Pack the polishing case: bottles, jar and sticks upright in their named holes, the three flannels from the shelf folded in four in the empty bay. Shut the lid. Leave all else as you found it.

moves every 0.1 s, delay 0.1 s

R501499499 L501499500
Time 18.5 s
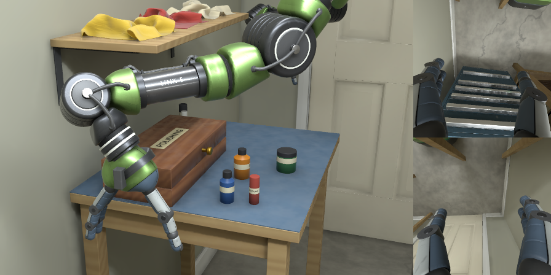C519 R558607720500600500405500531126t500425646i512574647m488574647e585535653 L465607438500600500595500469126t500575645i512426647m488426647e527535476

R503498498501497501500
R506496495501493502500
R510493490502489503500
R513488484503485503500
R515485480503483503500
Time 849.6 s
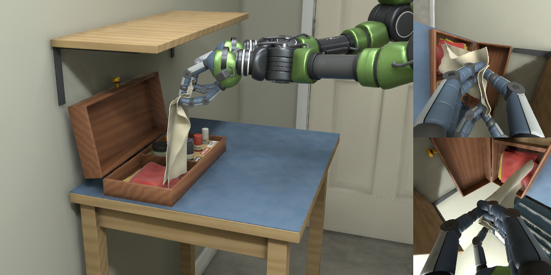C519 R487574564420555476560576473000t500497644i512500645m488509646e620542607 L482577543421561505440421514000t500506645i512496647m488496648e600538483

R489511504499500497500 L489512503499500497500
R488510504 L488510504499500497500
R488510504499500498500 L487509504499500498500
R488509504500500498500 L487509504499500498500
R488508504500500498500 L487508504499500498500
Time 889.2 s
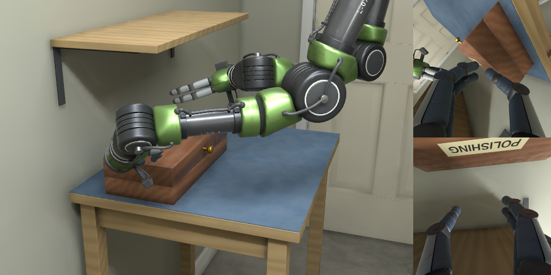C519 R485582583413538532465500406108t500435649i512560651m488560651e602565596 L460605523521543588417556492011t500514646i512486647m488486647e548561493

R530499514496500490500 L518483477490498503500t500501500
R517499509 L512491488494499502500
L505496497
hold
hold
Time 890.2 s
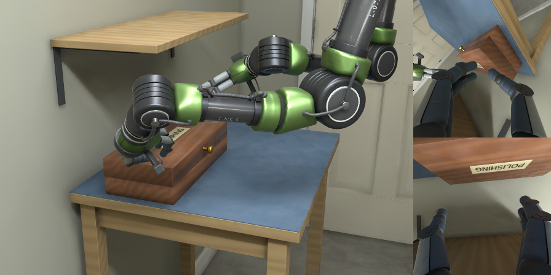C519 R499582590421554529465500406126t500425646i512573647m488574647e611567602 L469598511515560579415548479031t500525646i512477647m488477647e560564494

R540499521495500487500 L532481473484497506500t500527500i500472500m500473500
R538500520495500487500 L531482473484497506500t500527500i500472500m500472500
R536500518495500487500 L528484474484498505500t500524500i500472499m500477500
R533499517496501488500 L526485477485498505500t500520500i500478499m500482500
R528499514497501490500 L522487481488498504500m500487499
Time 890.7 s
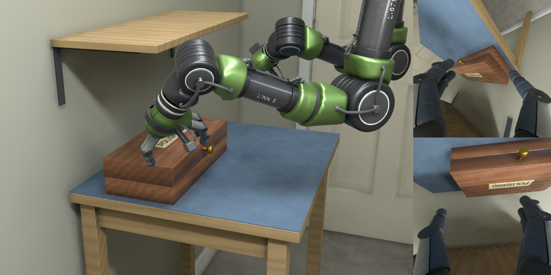C519 R516583599433570524466500406126t500425646i512573647m488574647e621567608 L482591499505578562412533465113t500565646i512434647m488437648e573566498

R522500511497500493500 L518489486491499503500t500507499m500492499
R514500507498500496500 L511493491
L505497496497500501500
hold
hold
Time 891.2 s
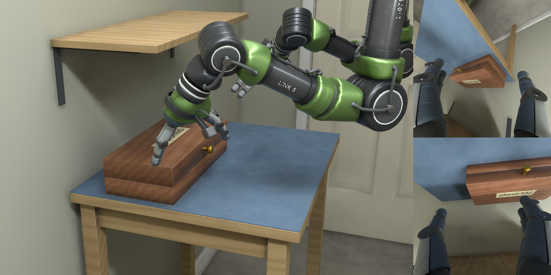C519 R523583602440577522466500406126t500425646i512573647m488574647e624566609 L487588494501584554412526460126t500575645i512425647m488426646e577567499

R501499500
L502499500
hold
hold
hold
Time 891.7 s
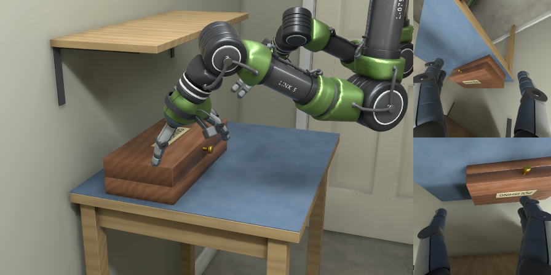C519 R523583602440576522465500406126t500425646i512573647m488574647e624566609 L487588494501585553412526460126t500575645i512425647m488426646e578567499

hold
hold
hold
hold
hold
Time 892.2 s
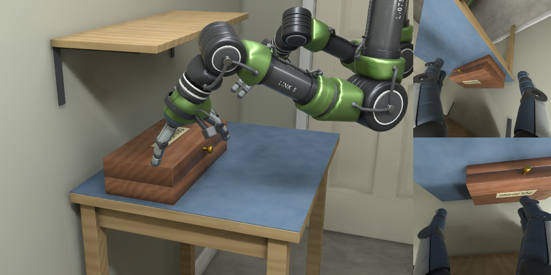C519 R523583602440576522465500406126t500425646i512573647m488574647e624566609 L487588494501585553412526460126t500575645i512425647m488426646e577567499

hold
hold
hold
hold
hold
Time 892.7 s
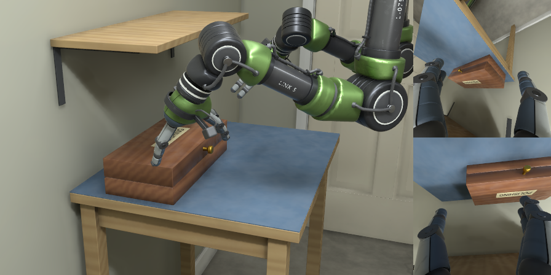C519 R523583602440576522465500406126t500425646i512573647m488574647e624566609 L487588494501585553412526460126t500575645i512425647m488426646e578567499

done
